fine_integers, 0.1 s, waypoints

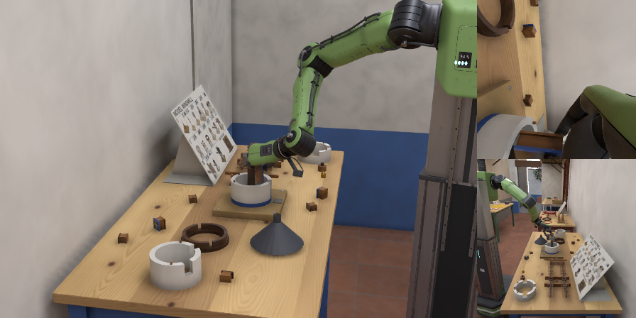R 96 -588 963, -69 -40 -61, 46 -89 6, 11, tips 15 29 124, 15 64 125, 7 45 62, -10 43 56. Base. Camera 1755 190 1643, -84 -43 -34, -45 89 0
9599,-58807,96341,25422,5864,-12250,1058,1511,2901,12446,1506,6445,12497,664,4475,6238,-1002,4335,5595,0,0,0

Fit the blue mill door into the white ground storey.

4391,-57896,96412,25643,3013,-12571,0,1606,4223,12114,1698,5190,12116,664,4478,6232,-999,4245,5588,0,0,-5
